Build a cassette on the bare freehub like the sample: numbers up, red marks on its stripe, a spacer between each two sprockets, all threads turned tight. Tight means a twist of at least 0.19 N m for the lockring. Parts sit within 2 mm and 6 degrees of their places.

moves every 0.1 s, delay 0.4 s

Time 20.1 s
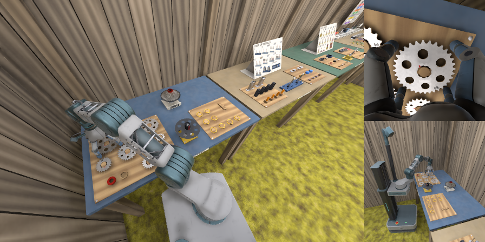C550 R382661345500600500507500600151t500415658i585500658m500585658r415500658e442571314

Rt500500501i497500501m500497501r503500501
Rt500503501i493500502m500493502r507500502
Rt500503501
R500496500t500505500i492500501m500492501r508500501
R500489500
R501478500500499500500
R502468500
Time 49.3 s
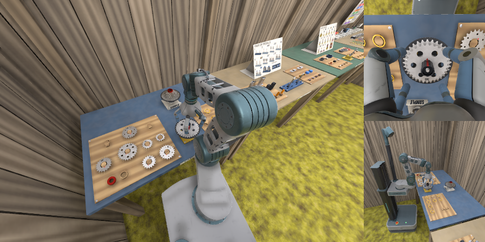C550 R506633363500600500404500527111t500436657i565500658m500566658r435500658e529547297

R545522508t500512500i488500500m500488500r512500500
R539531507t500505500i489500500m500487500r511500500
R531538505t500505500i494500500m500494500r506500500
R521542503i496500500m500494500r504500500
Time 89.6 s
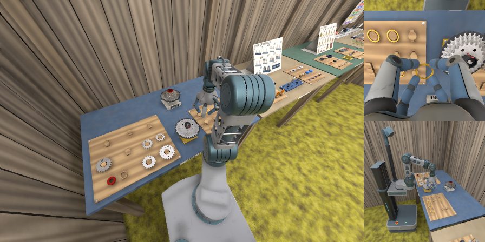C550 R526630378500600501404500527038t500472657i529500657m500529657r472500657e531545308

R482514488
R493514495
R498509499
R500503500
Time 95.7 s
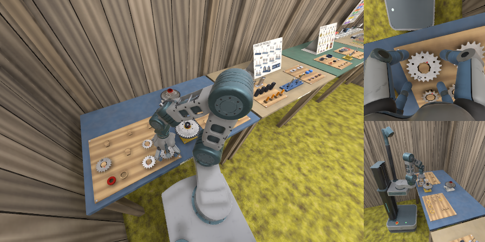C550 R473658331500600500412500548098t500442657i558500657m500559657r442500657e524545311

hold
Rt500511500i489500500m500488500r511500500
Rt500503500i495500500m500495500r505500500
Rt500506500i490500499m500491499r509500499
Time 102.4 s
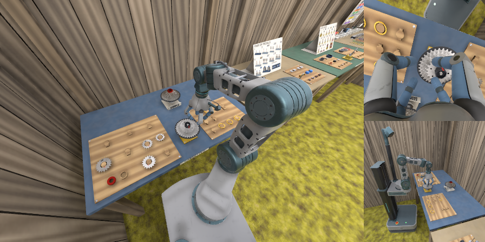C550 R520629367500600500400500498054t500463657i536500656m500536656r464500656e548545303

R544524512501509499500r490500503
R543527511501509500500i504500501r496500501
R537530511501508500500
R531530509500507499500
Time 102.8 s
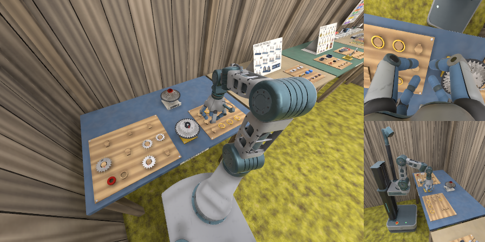C550 R540637372500600499401500511045t500467656i531500655m500530656r470500656e551546306

R519525505500505499500
R508518503501503500500
R502509501
R500503500
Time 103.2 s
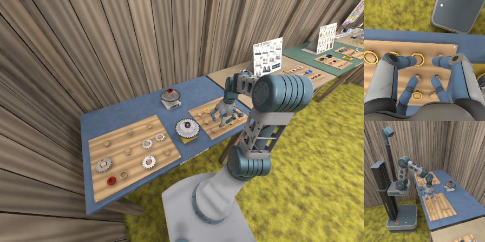C550 R558649377499600500403499523054t500463658i537500658m500537657r464500658e556548313

hold
hold
R499505500
R499510500
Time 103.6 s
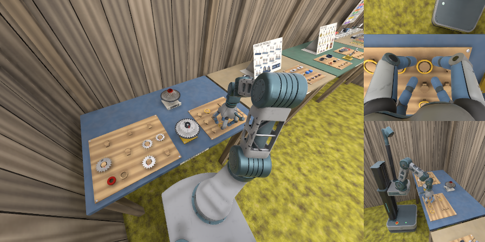C550 R561656378499600500404499527054t500463658i537500658m500537657r464500658e558549319

R500513500
R500512500
R500507500
hold
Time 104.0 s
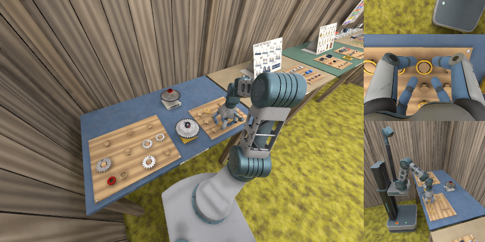C550 R561657378500600500404500527054t500463658i537500658m500537657r464500658e558550319

hold
Rt500506500i494500500m500494500r506500500
Rt500502500i498500500m500498500r502500500
Rt500505498i493500498m500493498r507500498
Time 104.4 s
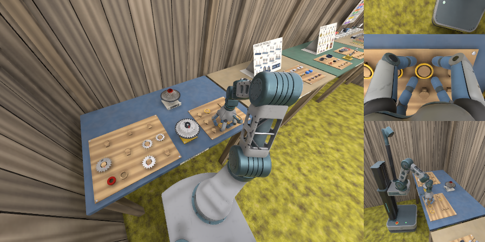C550 R561661378500600500404500527054t500463658i537500658m500537657r464500658e558551322

Rt500505499i492500498m500493498r508500498
Rt500505499m500493498
Rr505500499
R500499500i496500499r504500499
R500492500t500502499
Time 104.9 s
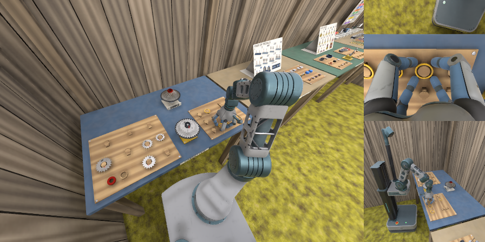C550 R561661378500600500404500527047t500467657i533500657m500533657r467500657e558551322

R500484500
R499472499
R496462499
R485459496
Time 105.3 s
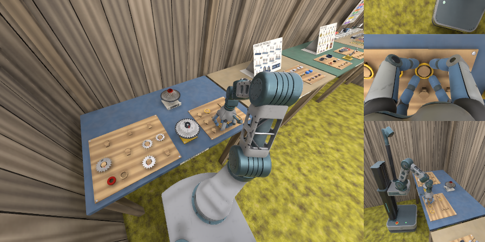C550 R561661378500600500404500527039t500470657i529500656m500528656r471500656e558551322

R473462493
R463468491
R456474488
R452479487
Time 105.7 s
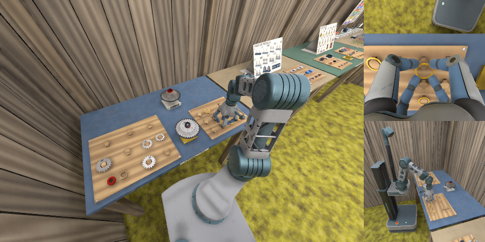C550 R560650378500600501404499527039t500471656i529500656m500528656r472500657e557548315

R451483487
R450487487499500500500
R449491486
R448495486e493500503
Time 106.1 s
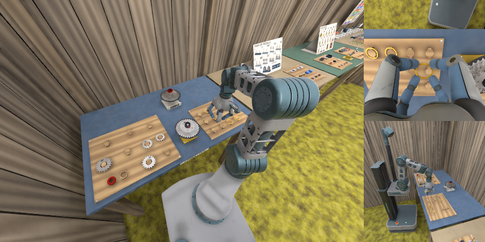C550 R546635374500600501404500527039t500471656i529500656m500528656r472500657e553546306

R449499486
R456505488
R464511490
R478514494
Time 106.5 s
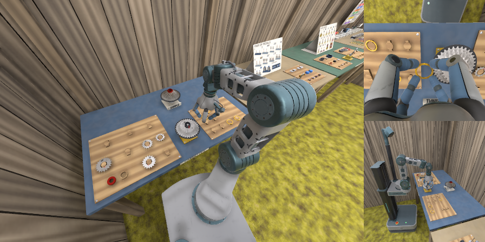C550 R524629368500600500404500527039t500471656i529500656m500528656r472500657e548545302

R491514498
R498509500
Ri495500498r505500498
hold
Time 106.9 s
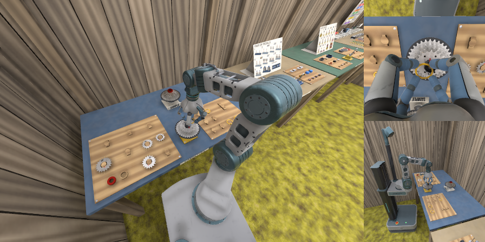C550 R505631363501600500404501527039t500471656i529500656m500528656r472500657e544545306

hold
hold
R500502500
R500504500
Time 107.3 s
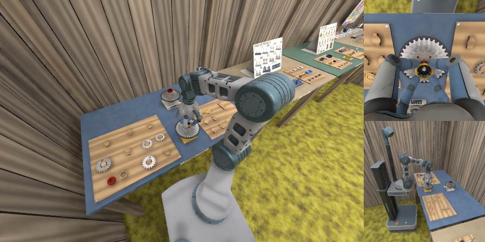C550 R503635362500600500404500527039t500471656i529500656m500528656r472500656e543545307

R500504500
R500504500
hold
hold
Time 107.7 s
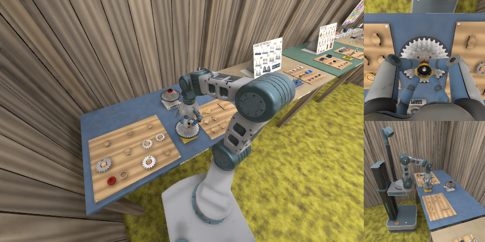C550 R503636362500600500404500527039t500471656i529500656m500528656r472500656e543545307

hold
R500503500t500501500
R500505500
R500504500
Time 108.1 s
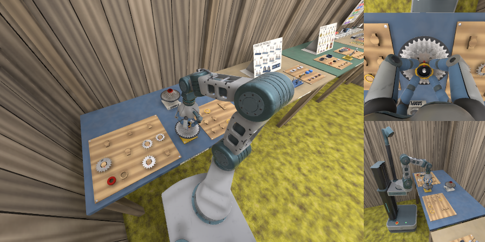C550 R503637362500600500404500527039t500471656i529500656m500528656r472500656e542545308

hold
hold
hold
Rt500501500i498500499m500499500r502500499
Rt500500499i501500500m500499500r501500500
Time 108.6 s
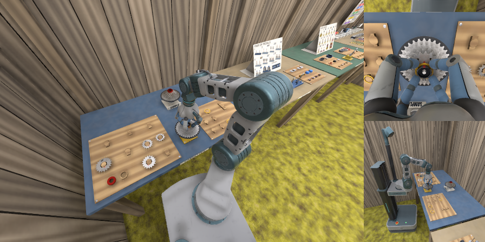C550 R503638362500600500404500527039t500470657i529500656m500528656r472500656e542545308

Rt500498500i502500500m500502500r498500500
Rt500495500i504500500m500504500r496500500
Ri504500500m500505500r496500500
Ri504500500r495500500
Rt500498501i503500501m500504501r496500501
Rt500498501i503500501m500503501r496500501
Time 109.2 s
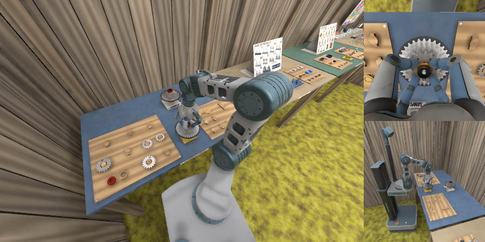C550 R503638362500600500404500527041t500469656i530500656m500529656r470500657e542545308

Rm500503501
hold
Ri501500500
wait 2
R499492500t500488500i512500500m500512500r488500500
R497484499t500482500i518500500m500518500r482500500
R487481494500499500500t500484500
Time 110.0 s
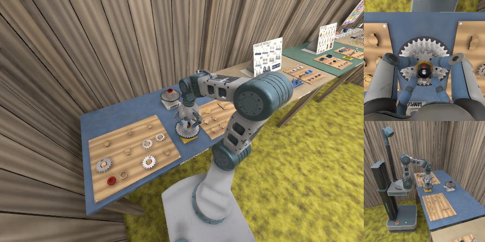C550 R503638362500600500404500527053t500464658i536500657m500536657r464500657e542545308

R475481488m500510500
R462486483500498500500r496500500
R454492480500498500500
R450498479500498500500
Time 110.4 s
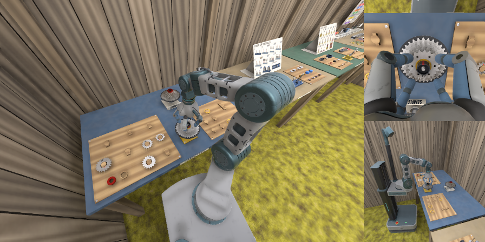C550 R502634362500600500404500527079t500450658i548500658m500548657r452500658e542545307

R449501478500498500500
R449504477499498500500
R450506477499498500500
R450507478500497501500
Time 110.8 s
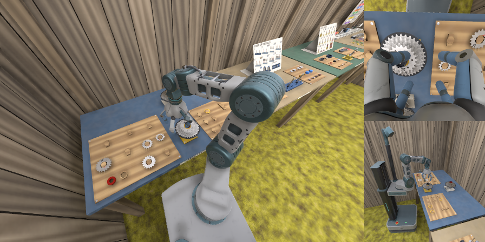C550 R485629354500600501403500524090t500445658i554500657m500555657r446500658e539545308

R450507478
R451509478500498501500
R450510479500498501500
R450510479500498501500
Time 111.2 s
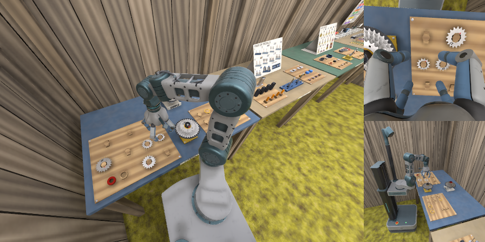C550 R463631344501600500402501521090t500445658i554500657m500555657r446500658e526545313

R451511478500498500500
R451513478500497500500
R451513479e457513499
R452514479500498501500
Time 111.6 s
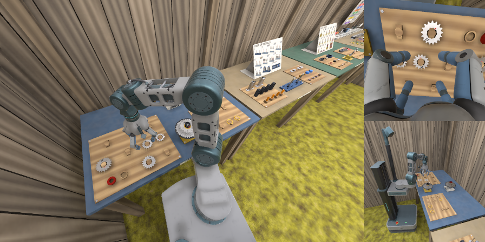C550 R441635335500600500402500518090t500445658i554500657m500555657r446500658e509547315

R453515479500498501500
R452517478500498501500
R453518479500498501500
R458520482500498501500
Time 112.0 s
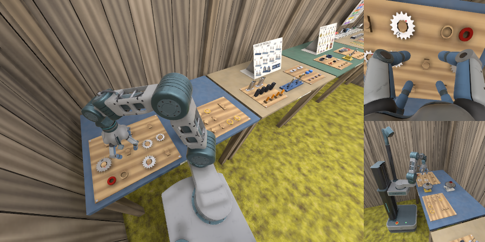C550 R420640326501600500401501515090t500445658i554500657m500555657r446500658e489551315

R463521484500498501500
R476520490
R489516496
R497508500
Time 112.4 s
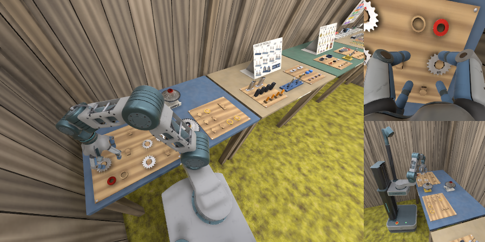C550 R399648317501600500401501512090t500445658i554500657m500555657r446500658e469558311

R500503500
hold
hold
hold
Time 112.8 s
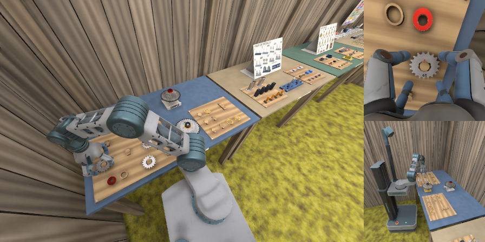C550 R390656313501600500401501511090t500445658i554500657m500555657r446500658e457564309

hold
R500505500
R500510500
R500512500
R500511500
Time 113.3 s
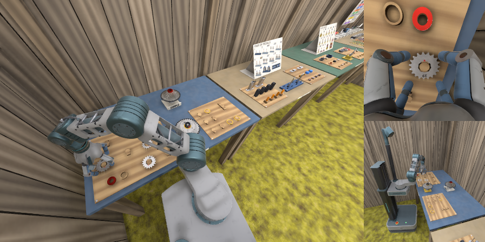C550 R390656313500600500401500511090t500445658i554500657m500555657r446500658e457565309

R500507500
hold
hold
Rt500506500i494500500m500494500r506500500
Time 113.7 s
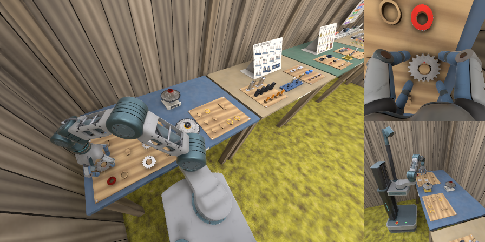C550 R390659313500600500401500511090t500445658i554500657m500555657r446500658e456566309

Rt500501500i498500500m500498500r502500500
Rt500505499i493500499m500493499r508500499
Rt500506499i491500499m500491499r509500499
Rr509500499
Rt500504501i501500501m500496501r499500501
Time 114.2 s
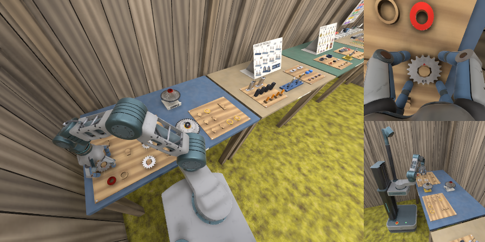C550 R390661313500600500401500511089t500446658i553500657m500554657r447500658e456566309

Rt500501500i497500500m500498500r503500500
Rt500504499i492500499m500493499r509500498
R500499500i491500498
R500493500
